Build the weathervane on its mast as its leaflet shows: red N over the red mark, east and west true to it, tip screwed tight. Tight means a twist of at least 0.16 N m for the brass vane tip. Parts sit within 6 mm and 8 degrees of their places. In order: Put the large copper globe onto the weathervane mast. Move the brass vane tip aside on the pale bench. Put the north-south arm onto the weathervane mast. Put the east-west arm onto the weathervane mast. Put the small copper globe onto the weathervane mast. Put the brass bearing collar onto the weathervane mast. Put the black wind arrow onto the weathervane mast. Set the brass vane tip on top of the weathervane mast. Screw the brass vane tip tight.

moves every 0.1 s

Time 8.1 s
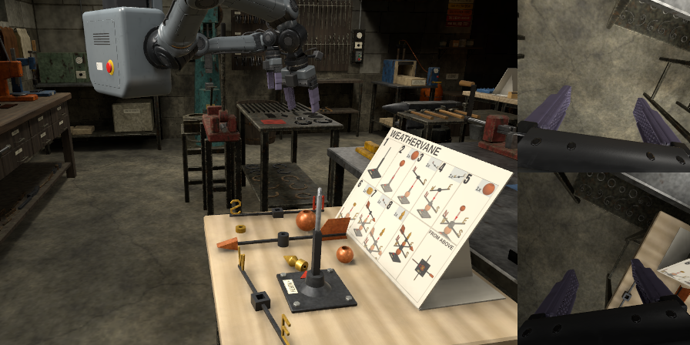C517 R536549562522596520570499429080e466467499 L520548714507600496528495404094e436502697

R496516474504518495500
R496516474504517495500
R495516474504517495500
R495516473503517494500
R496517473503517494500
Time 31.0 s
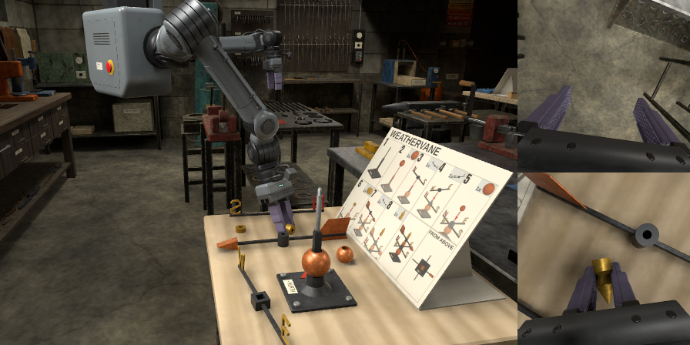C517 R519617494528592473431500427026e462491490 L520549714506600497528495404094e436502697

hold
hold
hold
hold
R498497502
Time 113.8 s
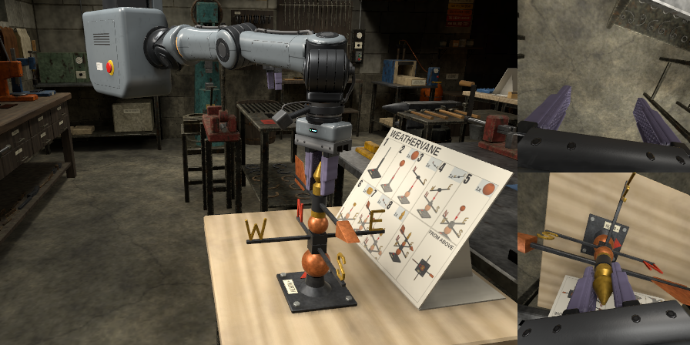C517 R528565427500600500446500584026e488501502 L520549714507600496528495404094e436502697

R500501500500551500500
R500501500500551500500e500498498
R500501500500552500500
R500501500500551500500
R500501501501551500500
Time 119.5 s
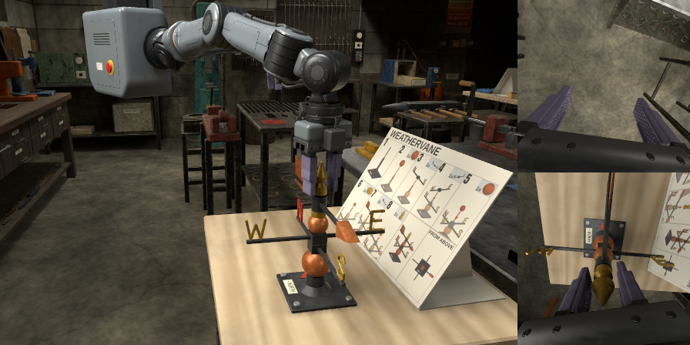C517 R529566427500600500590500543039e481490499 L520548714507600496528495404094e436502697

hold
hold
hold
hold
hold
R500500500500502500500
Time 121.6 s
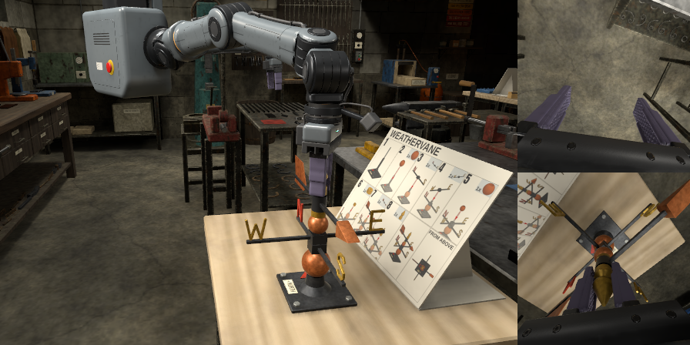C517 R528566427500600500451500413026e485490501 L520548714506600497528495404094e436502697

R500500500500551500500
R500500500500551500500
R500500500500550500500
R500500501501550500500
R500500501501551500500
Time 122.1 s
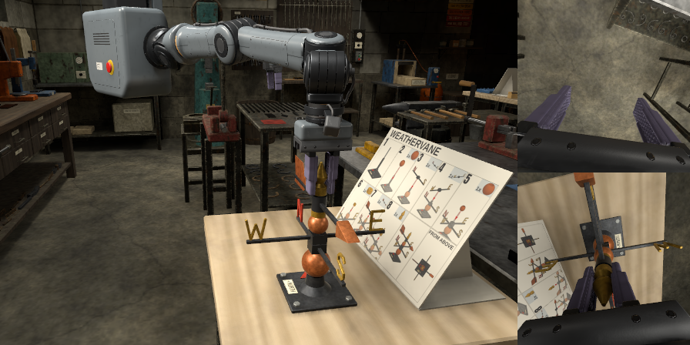C517 R528566427500600500400500492026e488499502 L520548714506600497528495404094e436502697

R500500501500551500500
R500500501500551500500
R501500501501551500500
R501500501501551500500
R501500501500550500500
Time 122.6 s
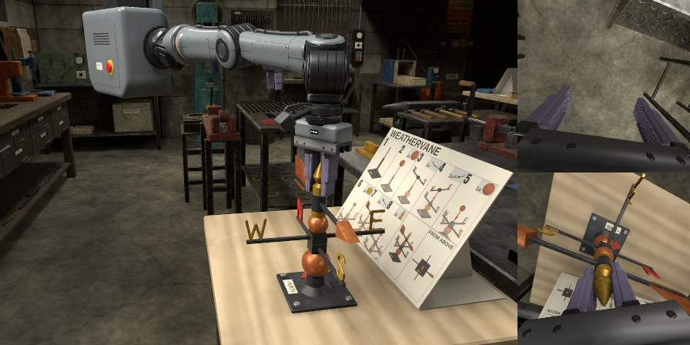C517 R528566427500600500439500579026e488501502 L520549714506600497528495404094e436502697

R501500501500550500500
R501500500501551500500
R501500500501551500500
R501500500500551500500e499496499
R501500501500551500500
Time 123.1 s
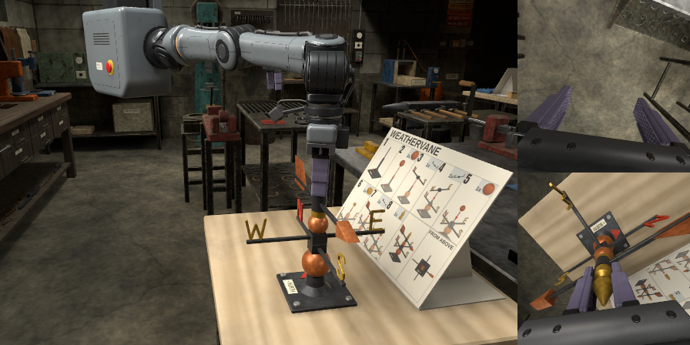C517 R528566427500600500531500595026e488501502 L520549714506600497528495404094e436502697

R501500501500551500500
R501500500500550500500
R501500500500544500500
R501500500500536500500
R501500500500521500500
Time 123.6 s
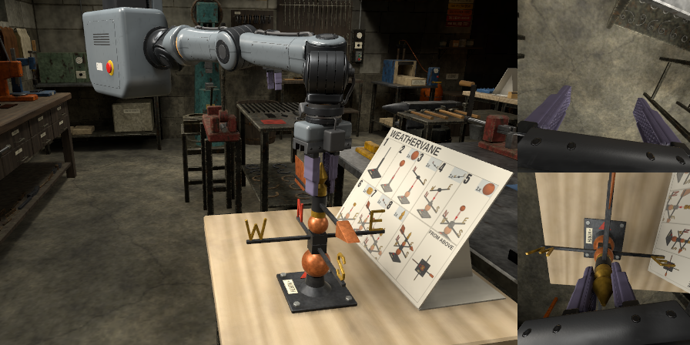C517 R528566427500600500593500537026e488502502 L520549714506600496528495404094e436502697

hold
hold
R501500500500499500513
hold
hold
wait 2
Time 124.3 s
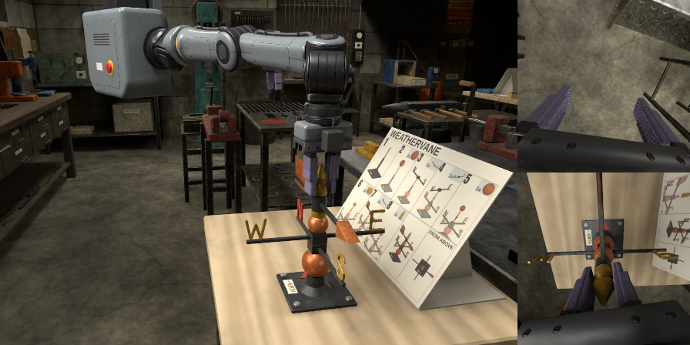C517 R529566427500600500595500532037e489502502 L520549714506600496528495404094e436502697

hold
R499500500500497500500
R499500500500487500500
R500500500500474500500
R500500500500461500500
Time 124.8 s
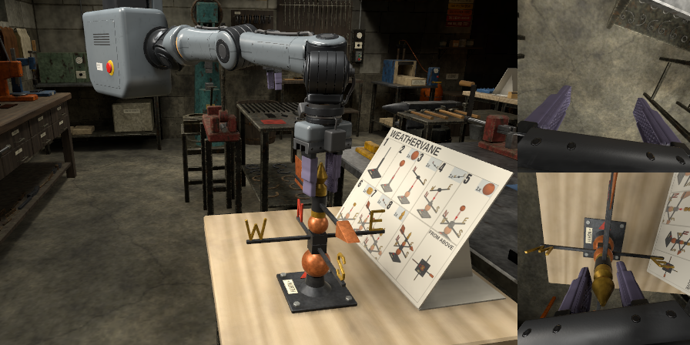C517 R529566427500600500586500551039e488501502 L520548714507600496528495404094e436502697

R500500500500453500500
R500500500500450500500
R500500500500449500500
R500499500500449500500
R500500500500449500500
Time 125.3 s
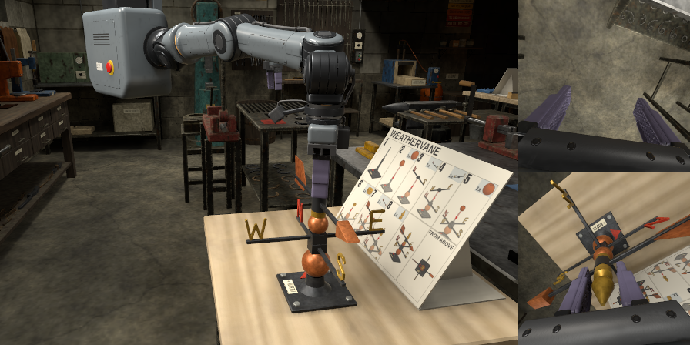C517 R528566427500600500509500600039e486495501 L520548714506600496528495404094e436502697

R500500500500449500500
R500500500500449500500
R500500500500449499500
R500500500501449499500
R500499499500450500500
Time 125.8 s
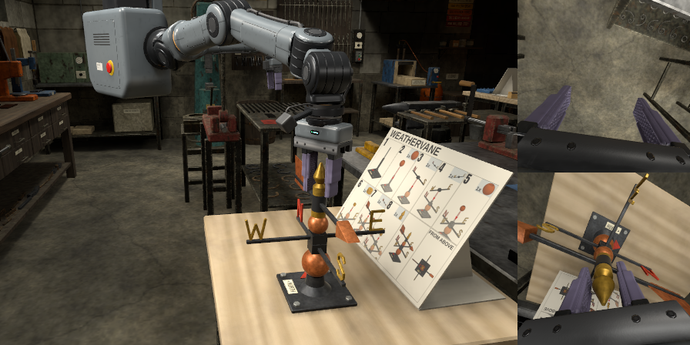C517 R529566427500600500422500562039e483488500 L520548714507600496528495404094e436502697

R500500500500450500500
R499500500500450500500
R500500500500449500500
R500499500500449499500
R500500500500450499500
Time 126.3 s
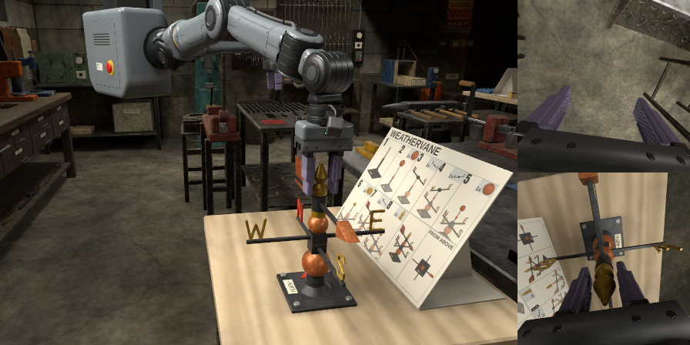C517 R529566427500600500405500470039e482486500 L520548714507600496528495404094e436502697

R500500499500450500500
R500501500500449500500
R500500500500449500500
R500500500501450500500e498504498
R500500500501450500500
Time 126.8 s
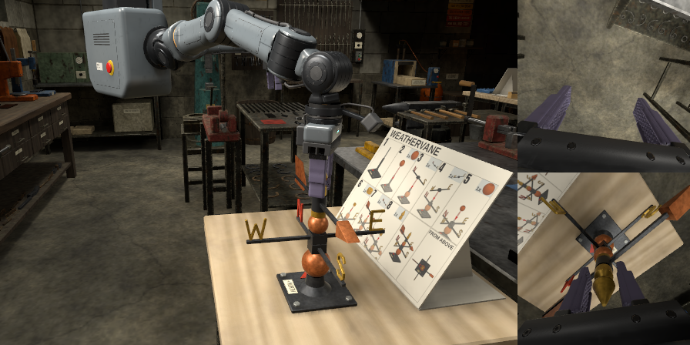C517 R529566427499600500472500404039e482488499 L520548714506600496528495404094e436502697

R500500500500449499500e499498500
R500500500500449500500e500498501
R500499500500449500500e500500500
R500500500500449500500e500500500
R500500500500450500500e500500500
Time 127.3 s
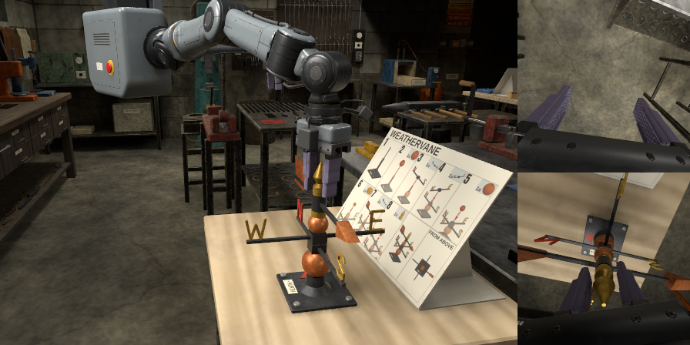C517 R528566427500600499564500423039e482488499 L520549714507600497528495404094e436502697

R500500500500449500500e500500500
R500500500501449500500e500499500
R500500500501449500500
R500500500500450500500e500500500
R500501501500455500500
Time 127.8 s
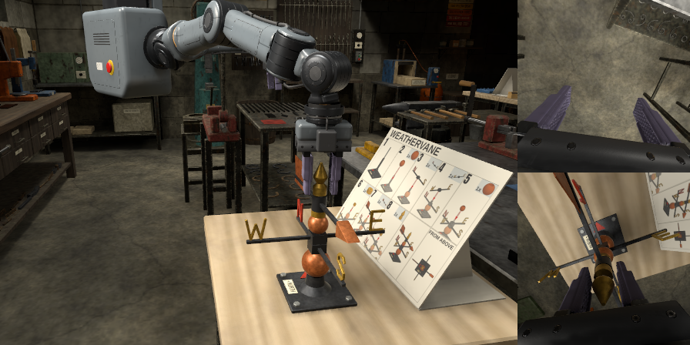C517 R529566427500600500600500509039e482488499 L520549714506600496528495404094e436502697

R500500500500463500500
R500500500500479500500
hold
hold
R500500500500500500461
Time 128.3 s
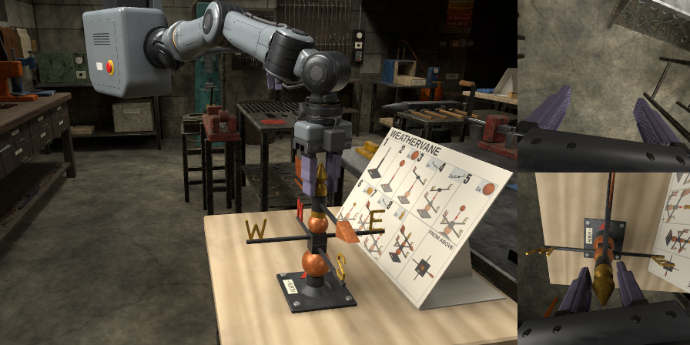C517 R529566427500600500590500543039e481490499 L520548714507600496528495404094e436502697

hold
hold
hold
hold
hold
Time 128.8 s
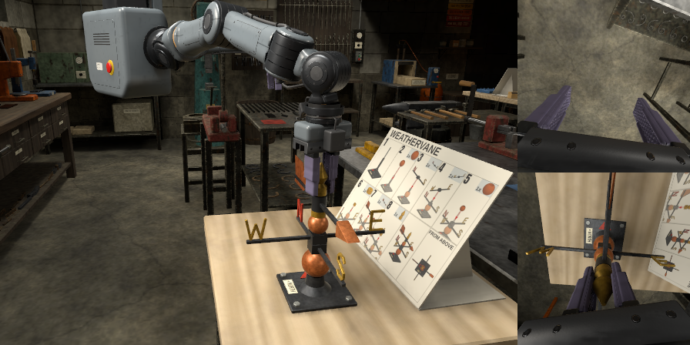C517 R529566427500600500590500543026e481490499 L520548714506600497528495404094e436502697

R500500500500502500500
R500500500500513500500
R500500500500526500500
R500500500500539500500
R500500500500547500500
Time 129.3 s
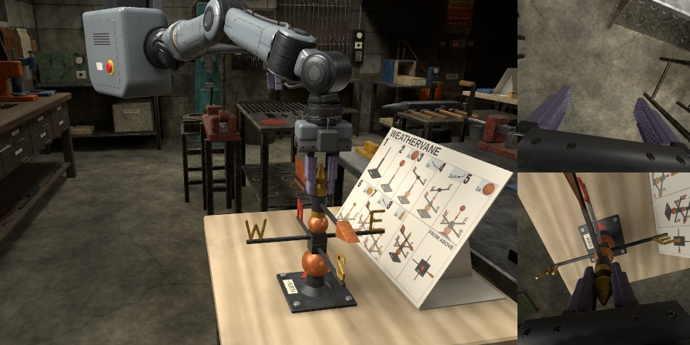C517 R529566427500600500600500498026e482488499 L520548714506600497528495404094e436502697

R500500500500550500500
R500500500500551500500
R500500500500551500500
R500500500500551500500
R500500500500551500500
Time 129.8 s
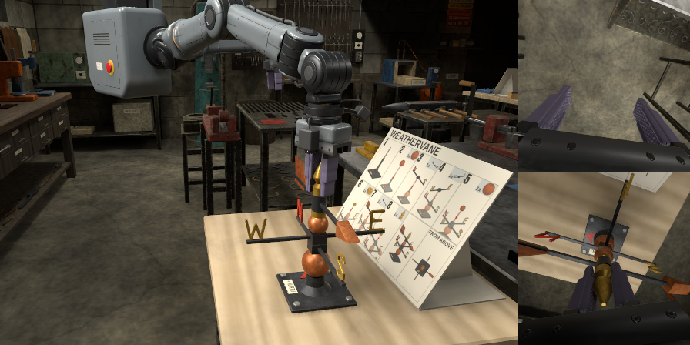C517 R528566427500600500553500415026e482485500 L520548714506600497528495404094e436502697

R500500500500550500500
R500500500500550500500
R500500500500551500500
R500500500500551500500
R500500500500550500500
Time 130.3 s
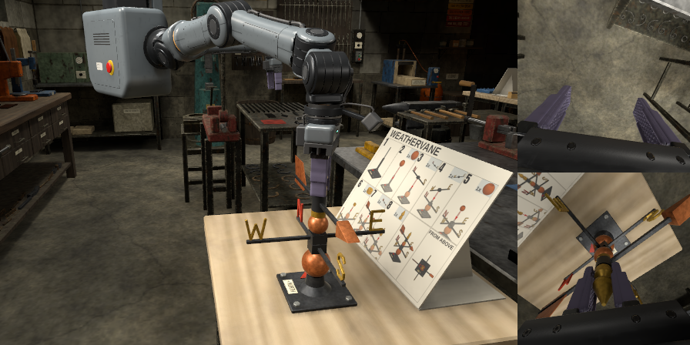C517 R528566427500600500460500409026e484489501 L520548714506600497528495404094e436502697

R500500500500550500500e508520502
R500500500500551500500
R500500500500551500500
R500500500501551500500
R500501500501551500500
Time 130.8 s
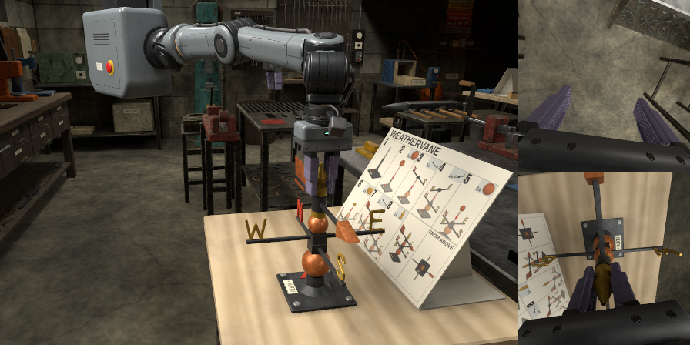C517 R528566427500600500401500483026e487498502 L520548714506600497528495404094e436502697

R500501500500551500500
R501501501500551500500
R500501501500550500500
R500501500500551500500
R500501500500551500500
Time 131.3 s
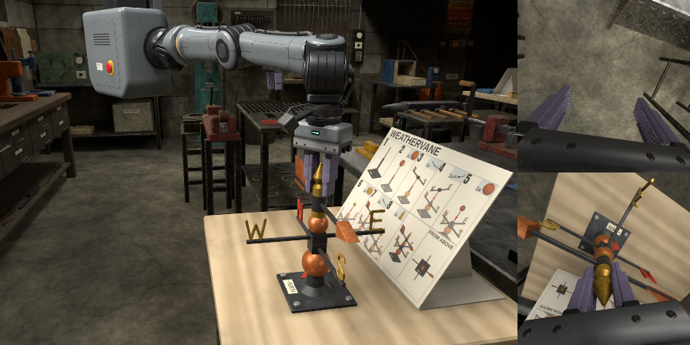C517 R528566427500600500431500572026e488501502 L520548714507600497528495404094e436502697

R500501500500551500500
R501501501500551500500e500497500
R501501501500551500500
R500501500501551500500
R500501500501551500500
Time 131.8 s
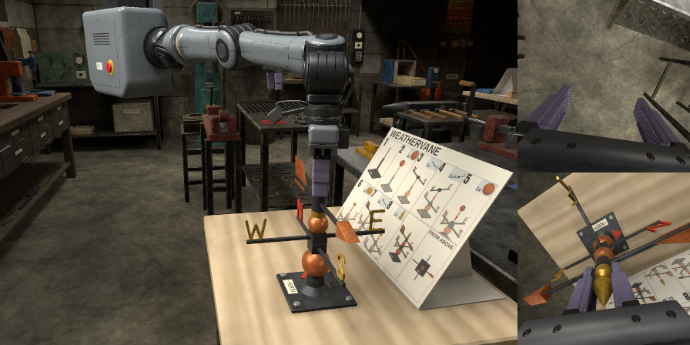C517 R528566427500600500522500598026e488501502 L520548714507600497528495404094e436502697

R501501500500551500500
R501501501500551500500
R501501501500550500500e500497499
R500501500501545500500
R500501501501538500500
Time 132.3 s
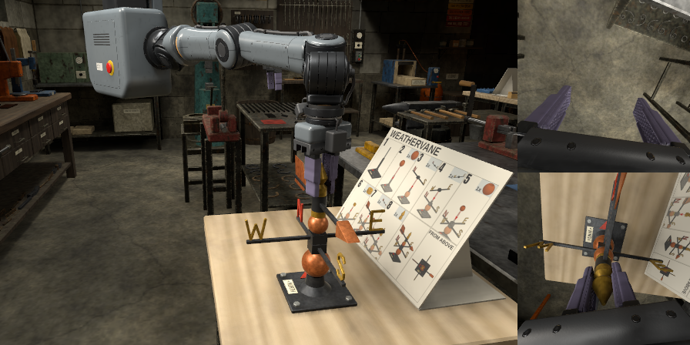C517 R529566426500600500589500545026e488501502 L520549714507600496528495404094e436502697

R500500501500523500500
hold
hold
R501500501500502500520
hold
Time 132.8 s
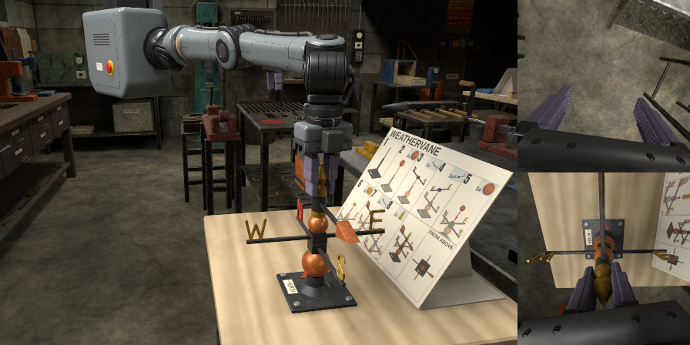C517 R528566426500600500594500533026e488501502 L520549714506600496528495404094e436502697

hold
hold
R500500500
R499500499
hold
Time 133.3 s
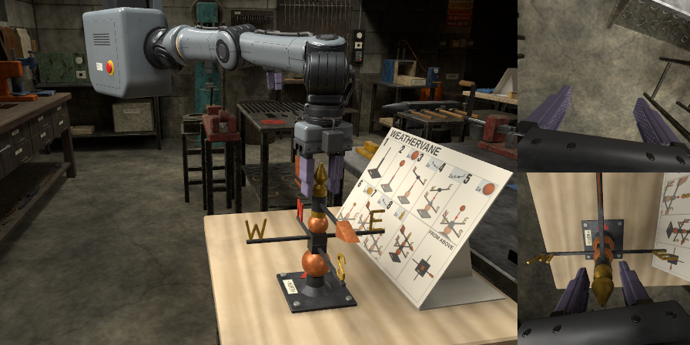C517 R529566427500600500595500532046e488502502 L520548714506600496528495404094e436502697

hold
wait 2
Re498493500
Re496486499
Re496487498
R500500500500500500524e496488498
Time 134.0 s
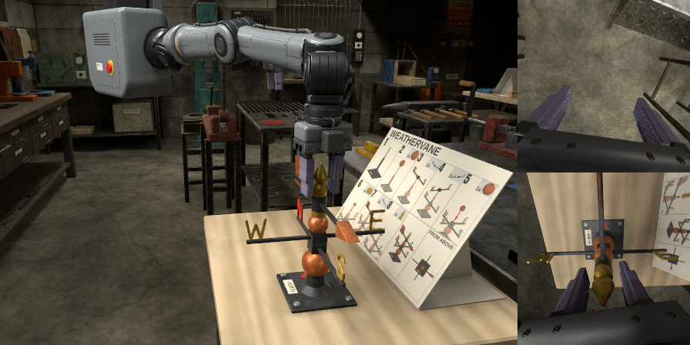C517 R529566427500600500595500532046e487497502 L520549714506600496528495404094e436502697

R500498500e495485498
R500494500499500499500e496486499
R499488501497500498500e495482499
R498483502496500497500e491475499
R497478504495500496500e482466497
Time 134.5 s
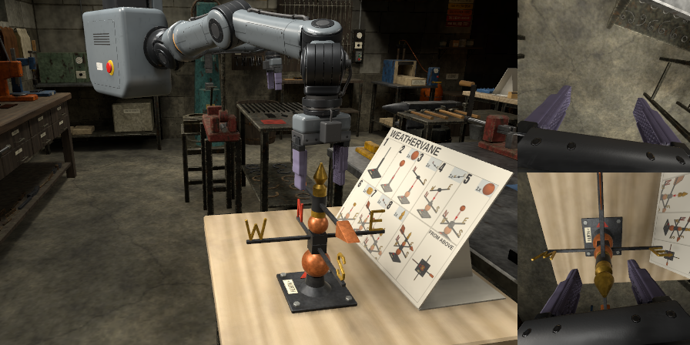C517 R528562427503600496595499532070e484487501 L520548714506600497528495404094e436502697

R496475508494500496500e472459495
R492474513494500496500e459457493
R489475517493500496500e451460493
R486478521493500496500e447467495
R484481525494500495500e446474497
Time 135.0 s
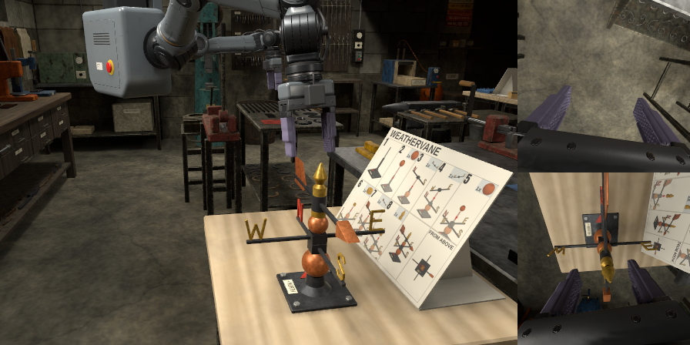C517 R523548435511598482595496532070e460466498 L520549714506600496528495404094e436502697

R485485524494501496500e452487496
R487488521495501497500e460497495
R491491516497500498500e472501496
R494494510498500498500e482502498
R497497505e491502499
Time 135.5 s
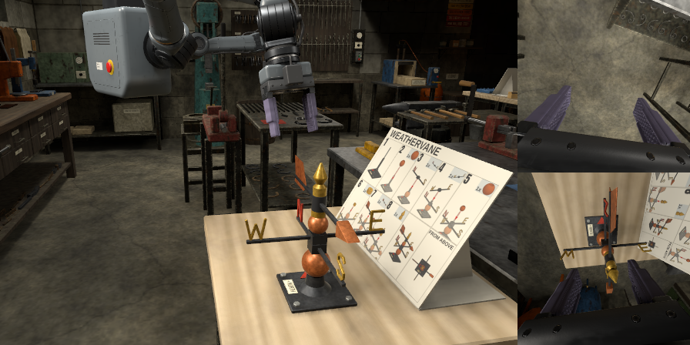C517 R517542445517595473594492532070e440462496 L520549714507600496528495404094e436502697

Re498501499
hold
hold
hold
hold
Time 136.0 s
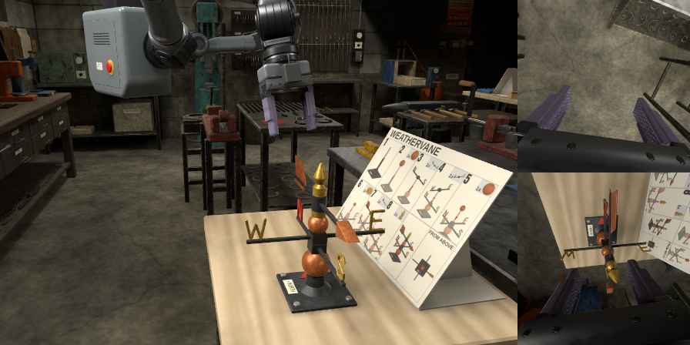C517 R517541445517595474595492532070e440463496 L520549714506600497528495404094e436502697

hold
hold
hold
hold
hold
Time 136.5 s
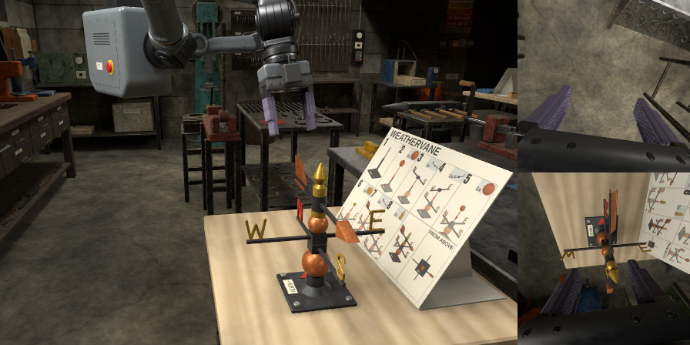C517 R517541445517595474595492532070e440463496 L520548714506600497528495404094e436502697

done
